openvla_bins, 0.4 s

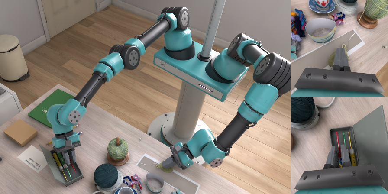R -305 253 1073, 16 97 18, -81 23 -53, 13. L 87 283 1106, -81 55 21, -30 -69 65, 0. Camera 1012, 6 -69 -72

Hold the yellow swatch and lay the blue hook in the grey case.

129 132 134 128 128 128 1 128 128 128 128 128 128 0
